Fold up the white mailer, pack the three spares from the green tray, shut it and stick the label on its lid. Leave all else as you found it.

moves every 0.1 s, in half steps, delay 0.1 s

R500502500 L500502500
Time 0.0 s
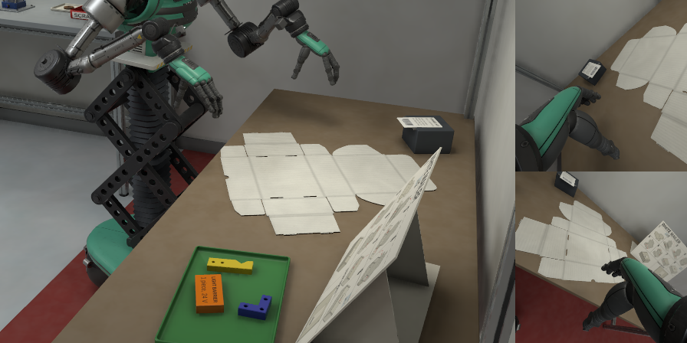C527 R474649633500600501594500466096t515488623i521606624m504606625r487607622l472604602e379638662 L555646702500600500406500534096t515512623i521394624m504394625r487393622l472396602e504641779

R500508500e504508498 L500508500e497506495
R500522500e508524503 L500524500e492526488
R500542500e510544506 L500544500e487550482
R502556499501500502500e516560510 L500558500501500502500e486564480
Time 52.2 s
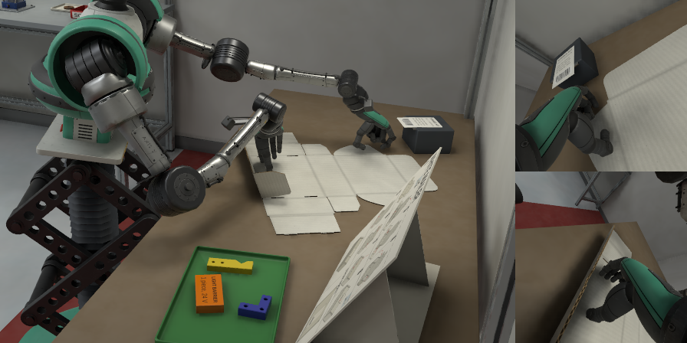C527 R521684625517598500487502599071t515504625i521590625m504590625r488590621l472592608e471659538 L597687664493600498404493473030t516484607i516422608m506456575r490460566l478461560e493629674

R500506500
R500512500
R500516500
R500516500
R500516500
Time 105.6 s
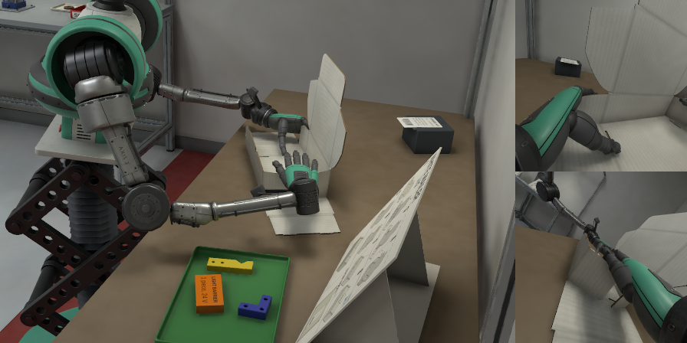C527 R534686589498582557504443582029t554605574i527643597m505653602r482645598l460622585e457664529 L546681655529552420406531487090t520506624i520401625m504401625r488400621l472400605e428659710

R501520502500494509500 Li501500500
R499524503501492511500t499500501
R497526504501492511500
R495526504501492511500l500499501
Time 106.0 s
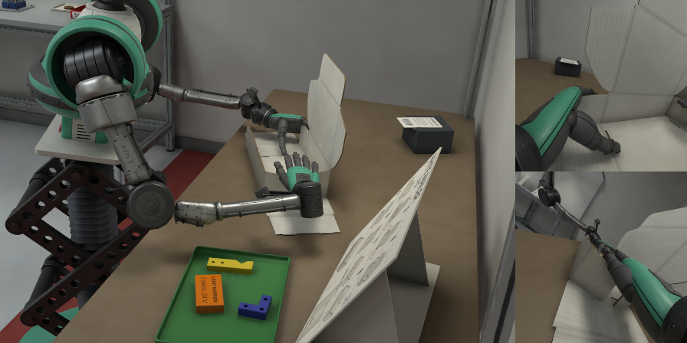C527 R534687590490581558504442582028t552606573i527643597m505653602r482645598l460623585e460663530 L545681655528552420406531487090t520506624i521401625m504401625r488400621l472400605e428659710

R495528504499492512500t503498502l500499501
R498530505t504497502 Lt470501494
R500530504t505496503
Rt506496503
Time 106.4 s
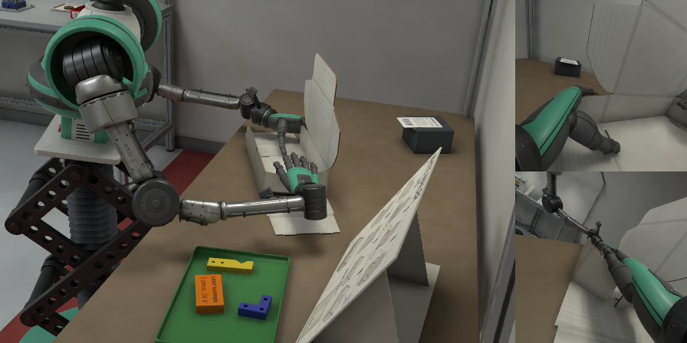C527 R533688590485580558503442581028t552606573i527643597m505653602r482645598l461623585e462662531 L545681655529552420406531487089t519505624i521401625m504401625r488400621l472400605e428659710

R500532504t507496503l499499502
Rt507496503 Lt470501495
R500534504l499499502
Rt505496504l499499501 Lt471500495
Rl498499501
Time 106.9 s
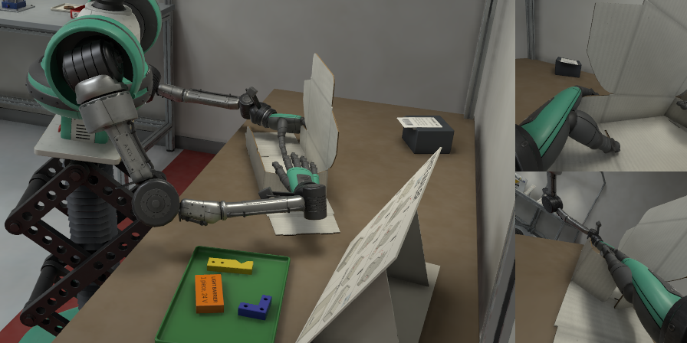C527 R533688590485580558503442581028t555605573i527643597m505653602r482645598l461624585e462662531 L545681655529552420406531487088t519504625i521401625m504401625r488400621l472400605e428659710

Lt471501494
Rt505495504 Lt470501494
hold
Rt505495505 L506510499500500500500t470501495
L505514496503502496500t470500495
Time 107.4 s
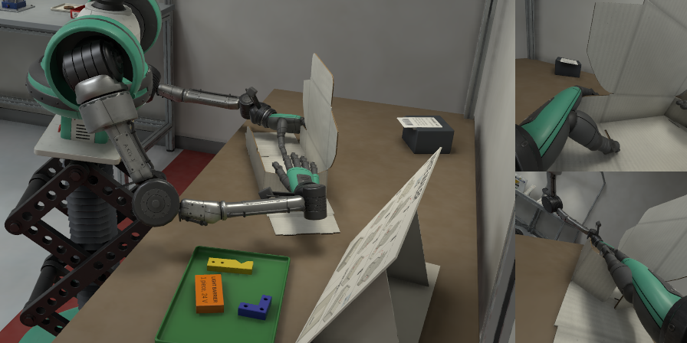C527 R533688590485580558503442581029t555605574i527643597m505653602r482645598l460624584e462662531 L545681655529552420406531487088t519504624i521401625m504401625r488400621l472400605e428659710

Rl499498502 L503512492505502493500
R497534504 L497502490506502490500t477499495
R500532504t503495505l499498502 L500488496t478499496
Rl499498502 L504478509505502491500t482501496
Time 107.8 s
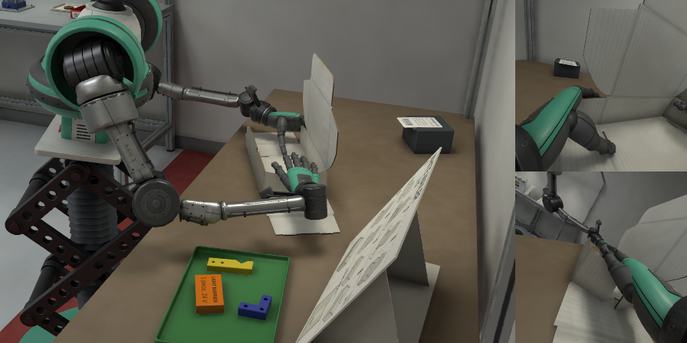C527 R533688590485580558503442581030t557604574i527643597m505653602r482645598l460623585e462662531 L544679654528553420406532487087t509503624i521401625m504401625r488400621l472400605e428658712

Rt502496505 L505474533t487500497
L498474565t501501500
L493474590t513502503
L486478605500500500500t518502503
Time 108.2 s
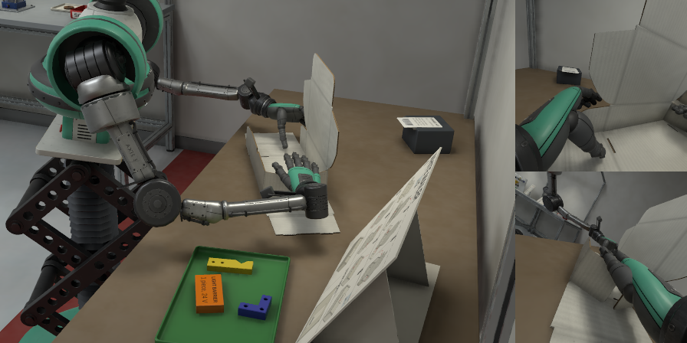C527 R533688590485580558503442582031t558603575i527643597m505653602r482645598l460622586e462662531 L544673660530553421407536489087t493503621i521401625m504401625r488400621l472400605e426656714

Rt500497504 L487482597t517502502
Rt500498504l500500501 L490488571t511501501
L496496542
Rt500498503 L502502517
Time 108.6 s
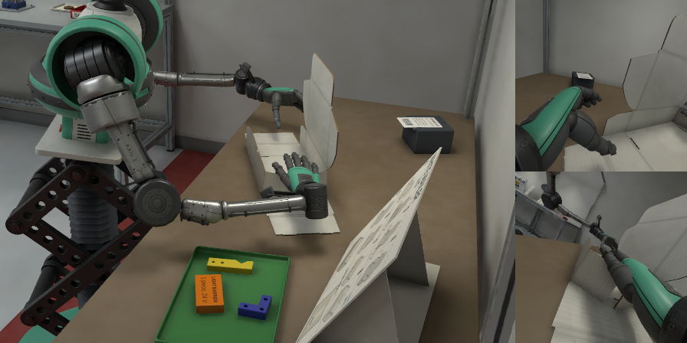C527 R533688590484580558503442581030t557603575i527643597m505653602r482645598l460623585e462662531 L541668679530553421407536489090t513506624i521401625m504401625r488400621l472400605e421654716

Rt500497504l500499501
Rt499498504
Rt500498503
Rl499499501
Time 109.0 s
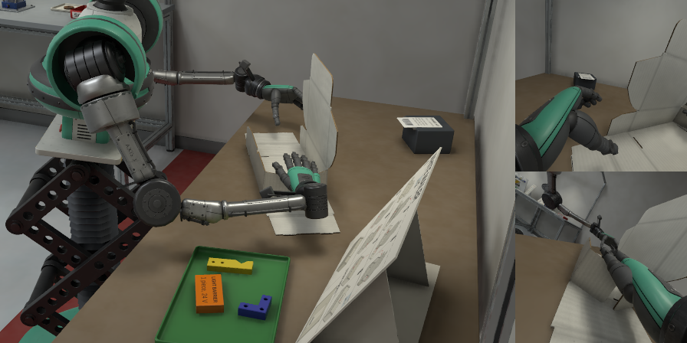C527 R533687590485580558502442581030t556603575i527643597m505653602r482645598l461623585e462662531 L541668681530553421407536489090t515506624i521401625m504401625r488400621l472400605e421654717

R496534502 L501502497499502503500
L493492490499506507500
L481480480500514513500e501484515
Rl498499500 L468470471504520522500e503482516
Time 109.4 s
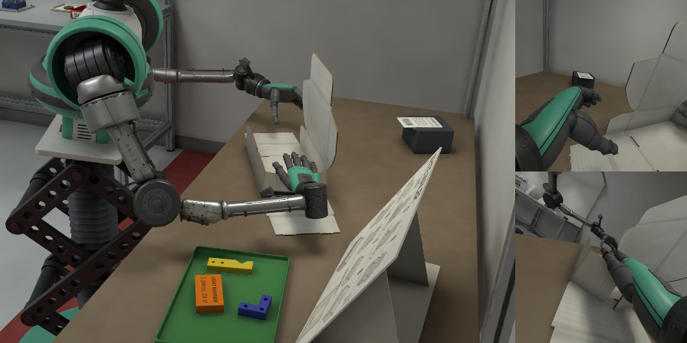C527 R533687590485580558502442581030t555604575i527643597m505653602r482645598l461623586e462662531 L539666680526554420406533491090t515506624i521401625m504401625r488400621l472400605e421653718

Rl498499500 L458466469508522534500e504480518
Rt501498502l498499499 L447466474514518542500e505474524
Rl499499499 L444472485520512550500e506472526
Rt501499502l499499499 L443480497527502551500e506470526
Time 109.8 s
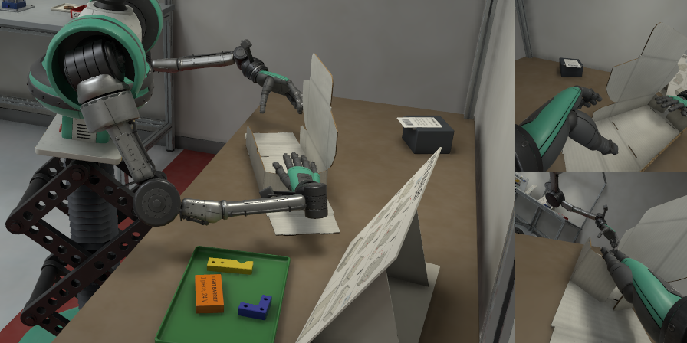C527 R533687590485580558502442581030t554604575i527643597m505653602r482645598l460623586e462662531 L528660675502563422401510505090t515506624i521401625m504401625r488400621l472400605e421649721

Rt501499502l499500498 L452484510531490549500e507470523
R496532502l499501497 L460486518529482541500e506474522
R496532502499500507500t501498503l498501496 L470488521527480532500e506478517
Rt502497503l498502496 L480496519519484522500e506484513
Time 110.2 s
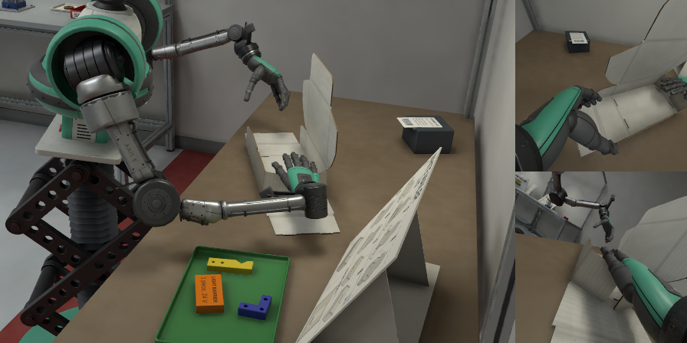C527 R533688590485580558502442581029t556604574i527643597m505653602r482645598l460623585e462662531 L517656677487575435402479495090t515506624i521401625m504401625r488400621l472400605e422644725

Rt503497503l499502495 L493498512512490512500e505488506
Rt502497503l499502496
Rt501498503l499502495
Rt500498503l499501496
